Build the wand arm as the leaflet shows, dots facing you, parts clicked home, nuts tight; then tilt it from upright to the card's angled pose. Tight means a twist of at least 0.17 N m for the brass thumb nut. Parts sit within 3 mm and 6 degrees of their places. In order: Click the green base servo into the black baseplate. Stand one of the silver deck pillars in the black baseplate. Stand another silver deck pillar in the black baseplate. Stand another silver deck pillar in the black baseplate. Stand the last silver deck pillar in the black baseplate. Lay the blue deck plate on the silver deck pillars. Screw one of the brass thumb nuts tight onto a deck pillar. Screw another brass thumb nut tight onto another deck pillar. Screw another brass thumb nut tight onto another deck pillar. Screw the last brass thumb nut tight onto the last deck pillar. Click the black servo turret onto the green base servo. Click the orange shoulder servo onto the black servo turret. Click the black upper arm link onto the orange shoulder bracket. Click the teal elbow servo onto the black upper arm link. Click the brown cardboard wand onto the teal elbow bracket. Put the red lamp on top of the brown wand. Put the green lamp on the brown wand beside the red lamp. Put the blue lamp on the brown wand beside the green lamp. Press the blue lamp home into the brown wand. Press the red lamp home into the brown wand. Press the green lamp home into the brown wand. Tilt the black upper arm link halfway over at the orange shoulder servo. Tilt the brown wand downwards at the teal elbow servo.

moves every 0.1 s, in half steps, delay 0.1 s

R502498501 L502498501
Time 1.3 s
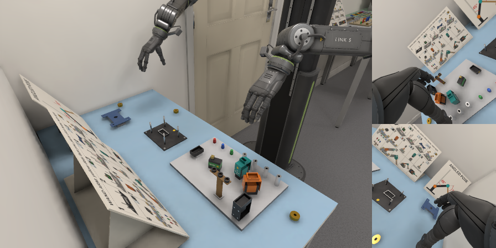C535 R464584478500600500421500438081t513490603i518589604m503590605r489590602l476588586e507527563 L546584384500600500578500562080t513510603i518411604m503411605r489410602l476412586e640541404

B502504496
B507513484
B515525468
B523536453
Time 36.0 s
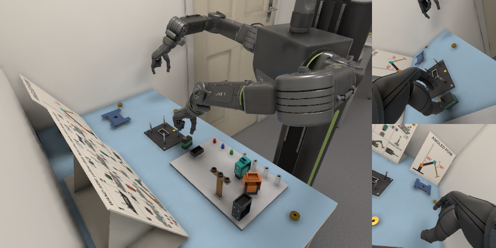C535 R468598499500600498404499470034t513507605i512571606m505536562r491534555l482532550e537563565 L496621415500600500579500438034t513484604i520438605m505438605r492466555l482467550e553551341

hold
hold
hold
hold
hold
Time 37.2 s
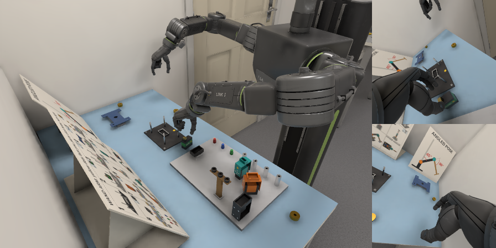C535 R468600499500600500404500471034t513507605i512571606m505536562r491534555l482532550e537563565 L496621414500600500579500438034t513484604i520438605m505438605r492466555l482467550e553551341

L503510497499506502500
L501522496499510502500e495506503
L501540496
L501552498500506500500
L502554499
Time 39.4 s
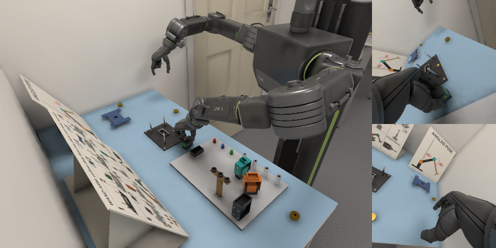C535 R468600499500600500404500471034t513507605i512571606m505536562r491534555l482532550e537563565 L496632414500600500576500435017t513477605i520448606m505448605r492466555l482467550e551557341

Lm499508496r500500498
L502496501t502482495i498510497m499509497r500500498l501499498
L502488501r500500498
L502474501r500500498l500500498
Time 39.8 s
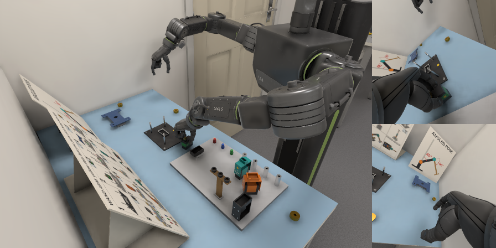C535 R468600499500600500404500471034t513507605i512571606m505536562r491534555l482532550e537563565 L496632414500600500576500435015t513476604i520448605m505448605r492466552l483467547e551557341

L502458499t502482494m500509496r500500498l500500498
L502450499500494500500
L500450500500484500500r500500498l500500498e508466500
L498452501500472500500
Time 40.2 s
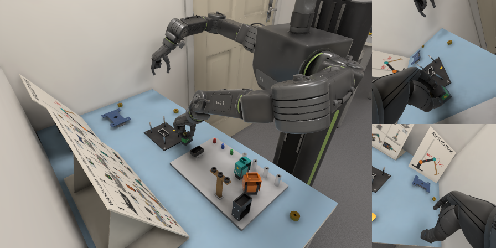C535 R468600499500600500404500471034t513507605i512571606m505536562r491534555l482532550e537563565 L496626414500600500577500436015t513476605i519448606m505448605r492466550l482467545e552554341

L494452507500462500500t501482494r500500498l500499499
L490454512500456500500
L483456516499454502500
L478460519499454502500r499499499l500499499
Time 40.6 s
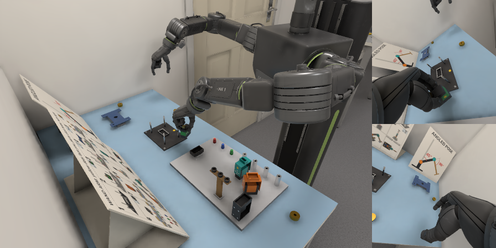C535 R468600499500600500404500471034t513507605i512571606m505536562r491534555l482532550e537563565 L495619415500600500588500453015t513476605i519448606m505448605r492466548l482466544e552550342

L473466523499454502500
L470472527500452500500
L465480530500452500500
L464486532500452500500r500499499e458486561
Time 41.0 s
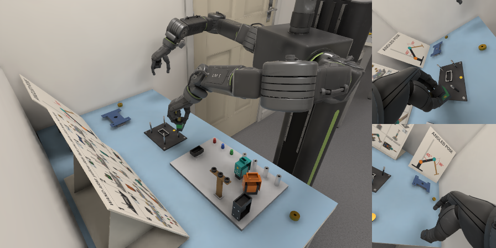C535 R468600499500600500404500471034t513507605i512571606m505536562r491534555l482532550e537563565 L490614419500600500597500478015t513476605i519448606m505448605r491465547l482465543e547548348

L464492532499452502500
L464498532499452502500
L464502532499452502500
L464508532501454502500
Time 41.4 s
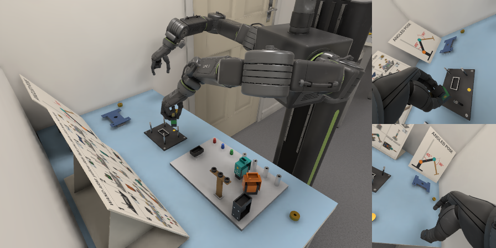C535 R468600500500600500404500471034t513507605i512571606m505536562r491534555l482532550e537563565 L483613424500600500600500505015t513476605i519448606m505448605r491464547l482465543e540546358

L465512530499454502500e464504575
L465518530499454502500e469496583
L467522528499452502500e470494591
L470526525499452502500e476498587
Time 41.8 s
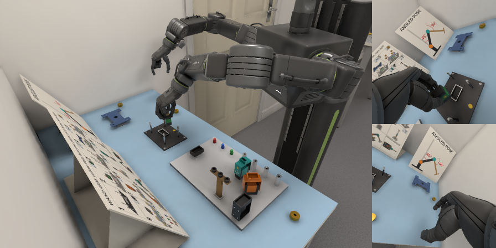C535 R468600499500600500404500471034t513507605i512571606m505536562r491534555l482532550e537563565 L477615429500600500595500530015t513476605i519448606m505448605r491464547l482465543e534547370

L475532522499452502500e476520578
L481532515499456502500e477542560
L489532511499460502500
L495528505500468500500
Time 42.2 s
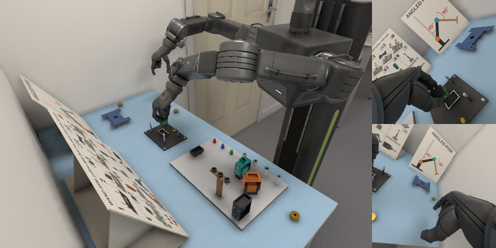C535 R468600500500600500404500471034t513507605i512571606m505536562r491534555l482532550e537563565 L473620433500600499584500554015t513476605i519448606m505448605r491464547l482465543e530549383

L499526502
L502522499
L502520499
L502514499501500502500
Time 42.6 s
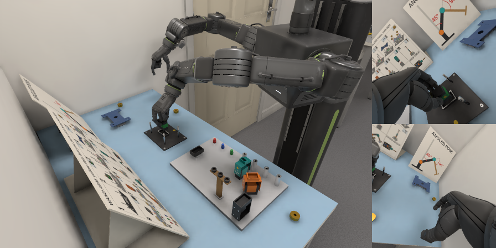C535 R468600500500600500404500471034t513507605i512571606m505536562r491534555l482532550e537563565 L472625433500600499577500563015t513476605i519448606m505448605r491464547l482465543e528554387

L502508499
hold
hold
hold
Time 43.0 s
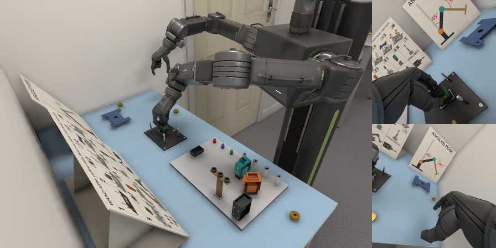C535 R468600500500600500404500471034t513507605i512571606m505536562r491534555l482532550e537563565 L472626433499600500577501563015t513476605i519448606m505448605r491464547l482465543e528556387

L501500496501500498500
L499502496
L499506496
L501508496
L502514499e496522501
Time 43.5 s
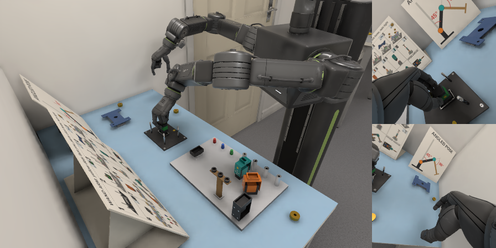C535 R468600499500600500404500471034t513507605i512571606m505536562r491534555l482532550e537563565 L472627433500600500577500563015t513476605i519448606m505448605r491464547l482465543e528556387

L502518499
L502520499
L501518498
L502512499
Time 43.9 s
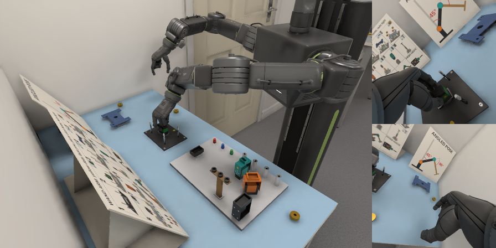C535 R468600500500600500404500471034t513507605i512571606m505536562r491534555l482532550e537563565 L472630433500600500578500563015t513476605i519448606m505449605r491464547l482465543e527559387

hold
hold
L502502499t501478492i499511496m500509496
L502504499t503470487i498516494m499514494
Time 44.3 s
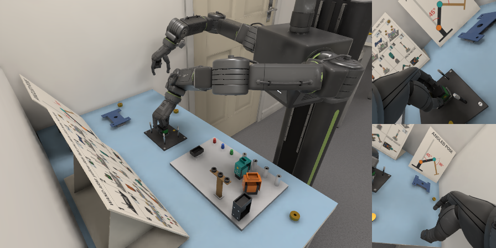C535 R468600499500600500404500471034t513507605i512571606m505536562r491534555l482532550e537563565 L472631433500600500577500563015t513476605i519448606m505448605r491464547l482465543e527560387

L502508499t503469485i498516493m499514493
L502514499t503468485i497517493m499516493
L502518499
L502520499
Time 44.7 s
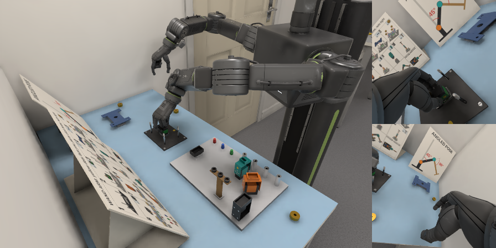C535 R468600500500600500404500471034t513507605i512571606m505536562r491534555l482532550e537563565 L472631433500600500577500563014t512475604i520449605m504449605r491464547l482465543e527560387

R501500498 L502520499
L502516499
L502508499
L502500499
L502494499
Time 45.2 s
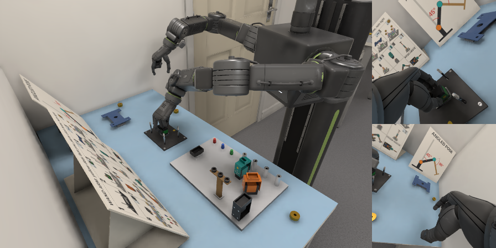C535 R468600500500600500404500471034t513507605i512571606m505536562r491534555l482532550e537563565 L472632433500600500577500563014t512475604i520449605m504449605r491464547l482465543e527561387

L502488499
hold
hold
hold
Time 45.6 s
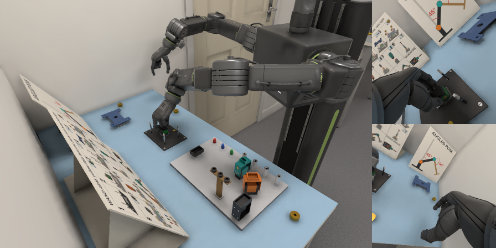C535 R467600499500600500404500471034t513507605i512571606m505536562r491534555l482532550e537563565 L472631433501600500577500563014t512475604i520449605m504449606r491464547l482465543e527560387

Rt500505500i500495500 Lt502483494i499509497m500509496
Rt500510500i500490500 Lt499500500i500501500m500501500
Rt500511500i500489500 Lt500501500i500499500m500499500
Rt500503500i501497500 Lt500501500i500498500m500498500
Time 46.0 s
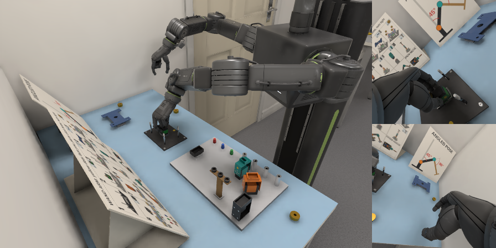C535 R468600499500600500404500471025t513513605i512565606m505536562r491534555l482532550e537563565 L472631433500600500577500563017t512477605i520448606m505448606r491464547l482465543e527560387

Rt500508498i501492498m500500498r500500499l500501498 Lt500501499i500498499m500498499
Rt500502500i500498500m500501500r500499500l500501500 L502498499t500502499i500498499m500498499
Rt500504499i500494499 Lt500507500i499492500m500492500r500500502l500501503
Rt500499501i500501501m500500501r500500501 Lt501505500m500492500r500501503
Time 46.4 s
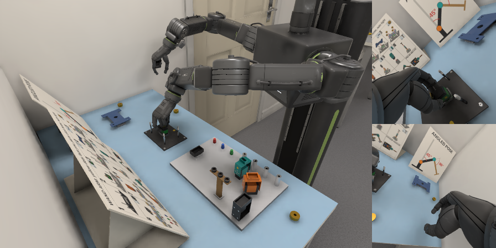C535 R468600499500600500404500471016t513520604i513559605m505537562r491534555l482533550e537563565 L472630433500600500577500563021t512479604i520446605m505445605r491464547l482465543e527560386

Ri500501500 Lr500502506l500502505
Li500498500l500501503
Lm501500500r500500503l500500503
Lr500500502l501500501
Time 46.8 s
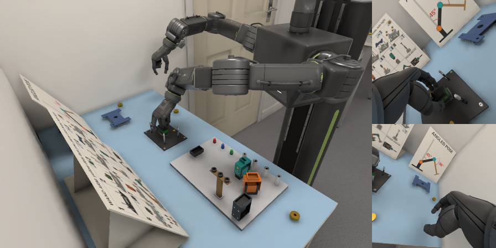C535 R468600499500600500404500471017t513519605i513559605m505537562r491534556l482533550e537563565 L472630433500600500577500563033t513483604i520439605m505438606r491466553l481467548e527560386

R507490491 L502494499r500500502l501500501
R516472482500496500500 L502490499l501500501
R531458457500494500500 L502478499r500500502l500500501e501484504
R552452427500490500500 L502462499r500500501l500500501e503470505
R570458399500490500500 L506448493500502500500e507456498
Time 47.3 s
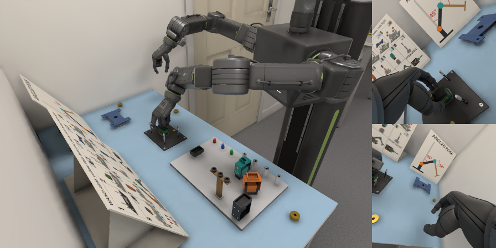C535 R469597497500600500405500470017t513519605i513560605m505536562r491534556l482533550e536562565 L472629433500600500577500563033t513484604i520439605m506438606r492466555l482467549e527559386

R580468383500488500500e451452461 L511442484500506500500e513446483
R586478379500490500500 L519438462500508500500e521430469
R586484377500488500500 L531436434500510500500e537404450
R587490375500488500500e438426424 L543438406501512498500e553388436
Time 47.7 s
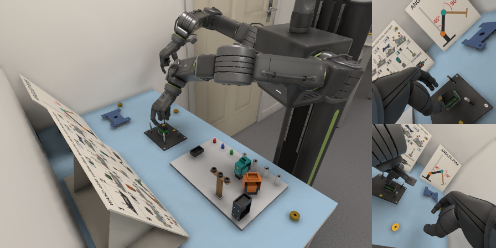C535 R481591480500600500407500464017t513519605i513560605m505536562r491534556l482533550e529555559 L473620431500600500579500561033t513484604i520439605m506438606r492466555l482467550e529550384

R587494375498488499500e442404409 L552442390501512498500e565400416
R589500375498488499500e451388393 L556450381501512498500e573424402
R588504377499490498500e455394377 L559456379501514498500
R588508377501490498500e457408363 L559460377499514498500
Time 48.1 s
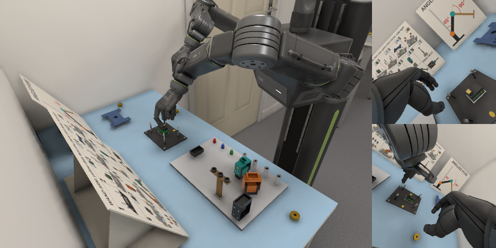C535 R494590460499600500409499459017t513519605i513560605m505536562r491534556l482533550e519541545 L480611415500600500583500556033t513484604i520438605m506438606r492466555l482467550e539534371

R586510377501490498500e469412350 L559464377499514498500e588488379
R586514377498488499500e478424342 L559468377498512499500
R586516377498488499500e485442338 L560470376500512500500
R586520377498488499500e488462337 L560474376500512500500
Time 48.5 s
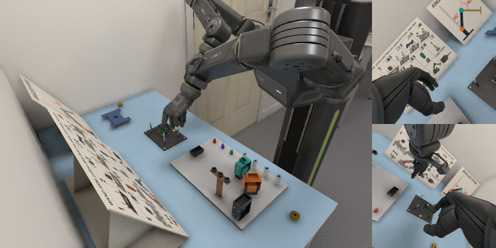C535 R508592440500600501411500454017t513519605i513560605m505536562r491534556l482533550e514526522 L489605395500600500587500549033t513484604i520438605m506438606r492466555l482467550e553530352

R586522377498488499500e494480336 L559476377501514498500e621534395
R586528379498488499500e502494337 L559476377499514498500e624554400
R586532379498488499500e511506341 L559478377499514498500
R583538380498488499500e515520344 L559480377498514499500e630580420
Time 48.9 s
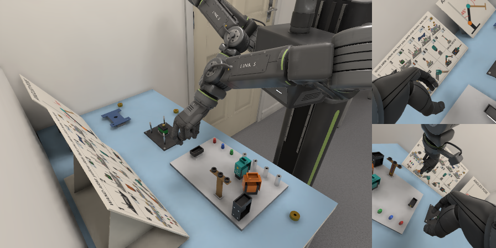C535 R522595420500600501415500448017t513519605i513560605m505536562r491534556l482533550e513520495 L498601375500600500591500542033t513484604i520438605m506438606r492466555l482467550e572534335

R583544382498488499500e504554352 L559482377500512500500
R579556387498488499500e491592360 L557486377500512500500
R575570394496488499500e492612371 L557488377498512499500
R562576413496488499500e499608394 L554494390498512499500
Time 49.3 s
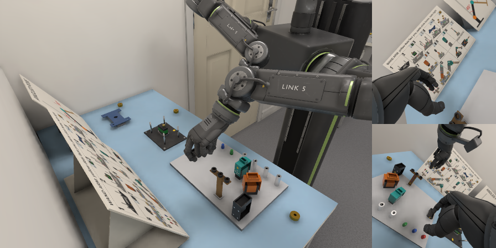C535 R535602401499600501418500443017t513519605i513560605m505536562r491534556l482533550e514526470 L508598355500600501593500536033t513484604i520438605m506438606r492466555l482467550e594547323

R544576440496490499500e499598423 L544500410498512499500
R526564466e492584454 L532508438e552554494
R512548487498496499500e488570476 L517516467498506499500
R503528497e491546489 L508516488
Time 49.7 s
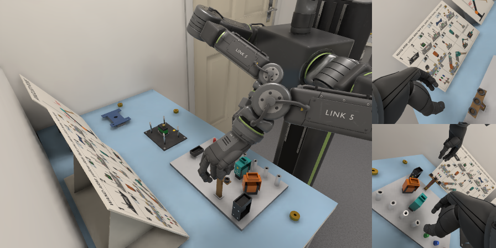C535 R543614389500600501422500438017t513519605i513560605m505536562r491534556l482533550e514542456 L515598338500600500596500529033t513484604i520438605m506438606r492466555l482467550e609558320

R500514500e492524498
hold
hold
hold
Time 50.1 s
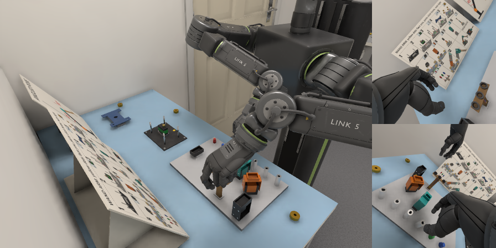C535 R543618388500600500422500437017t513519605i513560605m505536562r491534556l482533550e512548454 L516600337500600500596500528033t513484604i520438605m506438606r492466555l482467550e610560320

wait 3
R501500504 L500498506
R500500506
hold
hold
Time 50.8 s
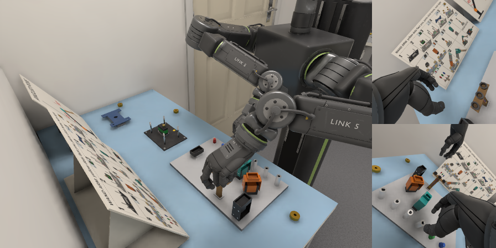C535 R543618388500600500422500437017t513519605i513560605m505536562r491534556l482533550e512548455 L516600337500600500596500528033t513484604i520438605m506438606r492466555l482467550e610560320

hold
hold
R502508501e499514496
R502520501e495528495
R502540501e494542492
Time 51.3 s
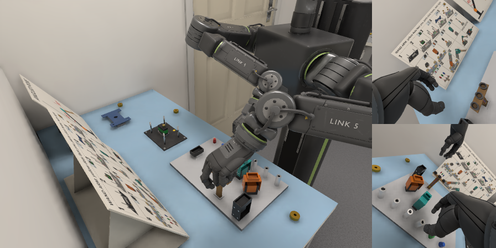C535 R543619388500600500422500437017t513519605i513560605m505536562r491534556l482533550e512548455 L516600337500600500596500528033t513484604i520438605m506438606r492466555l482467550e610560320

R501552502e494552490
R503554503 L501498502
R501546502
R501528502
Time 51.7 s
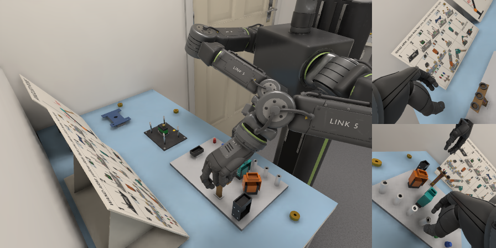C535 R543626388500600500422500437017t513519605i513560605m505536562r491534556l482533550e511556453 L516600337500600500596500528033t513484604i520438605m506438606r492466555l482467550e610560320

hold
hold
R501500502
hold
